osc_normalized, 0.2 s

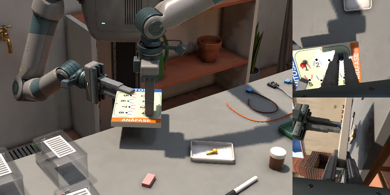R 469 45 878, 57 82 0, 0 0 -100, 18. L 591 110 902, -1 0 -100, 100 0 -1, 12. Camera 1797 124 1607, -87 -2 -49, -3 100 1

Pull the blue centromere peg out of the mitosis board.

[0.000, 0.000, 0.000, 0.000, 0.000, 0.000, 1.00, 0.002, -0.004, 0.024, 0.007, -0.010, 0.000, 1.00]
